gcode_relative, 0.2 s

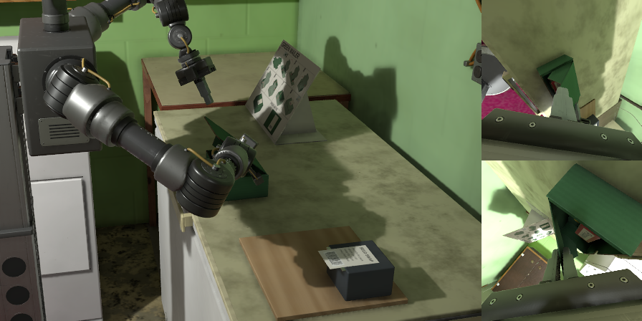R 533 -55 124, 33 87 -38, -65 -9 -76, 8. L 485 152 223, 35 -31 -88, 74 -48 47, 0. Base. Camera 43 -1754 870, 25 88 -40, 96 -27 1

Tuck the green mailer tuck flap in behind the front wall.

T1 G91 G1 X-3.0 Y-0.7 Z-3.6 A0.1 B-3.1 C-0.1 S7.4
T2 G91 G1 X-5.4 Y-36.6 Z-0.4 A-8.0 B3.2 C10.4 S0.0
